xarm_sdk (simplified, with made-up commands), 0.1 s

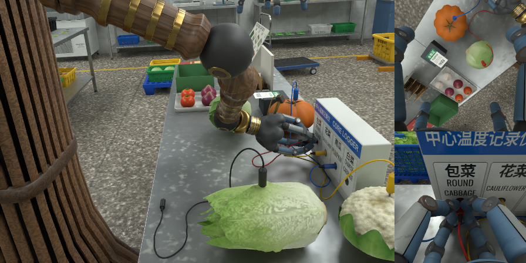R 759 123 62, 94 6 -34, -20 -72 -67, 8, tips 0 -14 177, 14 0 178, 0 14 178, -14 -1 178. L 665 385 456, 0 0 -100, 0 -100 0, 195, tips 0 110 179, 110 0 179, 0 -110 179, -110 0 179. Camera 478 -913 571, -7 91 -41, 100 5 -5
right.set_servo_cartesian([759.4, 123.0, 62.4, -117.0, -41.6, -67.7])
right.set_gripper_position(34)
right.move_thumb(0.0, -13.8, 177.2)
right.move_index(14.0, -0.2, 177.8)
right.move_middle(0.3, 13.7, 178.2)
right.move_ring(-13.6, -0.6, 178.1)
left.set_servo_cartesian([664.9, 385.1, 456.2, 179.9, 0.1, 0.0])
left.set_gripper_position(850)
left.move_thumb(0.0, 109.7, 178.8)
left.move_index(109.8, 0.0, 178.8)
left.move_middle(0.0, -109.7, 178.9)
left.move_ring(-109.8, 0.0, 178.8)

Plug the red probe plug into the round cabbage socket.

right.set_servo_cartesian([759.3, 124.0, 62.1, -117.3, -41.6, -67.5])
right.set_gripper_position(169)
right.move_thumb(0.0, -31.8, 179.2)
right.move_index(32.0, -0.2, 178.8)
right.move_middle(0.3, 31.7, 179.2)
right.move_ring(-32.6, 0.4, 179.1)
left.set_servo_cartesian([665.1, 385.2, 456.1, 179.9, 0.2, 0.0])
